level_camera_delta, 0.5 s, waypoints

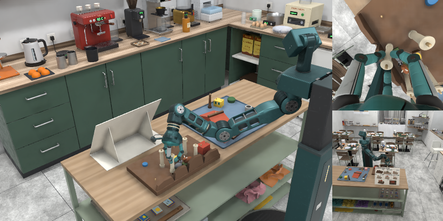R -12 988 1274, -4 99 -11, 35 12 93, 14, tips 0 -15 152, 13 8 152, -14 8 152. Base. Camera 1111, -2 49 87, 100 4 0

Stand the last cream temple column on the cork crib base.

R501511500502500499486t500507496i489494494m510493495 B500500500
